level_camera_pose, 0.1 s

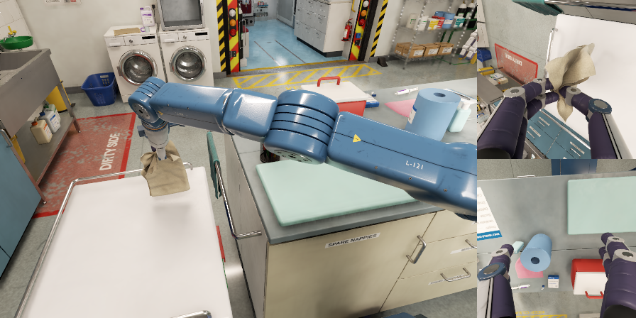R 741 254 855, 0 100 0, -98 0 -21, 126, tips 0 -75 146, 12 74 147, -12 74 147. L -238 433 642, -22 85 48, 33 53 -78, 0, tips 0 11 146, 12 -3 142, -12 -3 142. Camera 676, -2 59 80, 100 3 0
R685564464500600500402500479126t500500500i500500500m500500500 L441608411478585548533553422000t500500500i500500500m500500500

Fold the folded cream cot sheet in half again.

L441608410t500495498i500506497m500505498
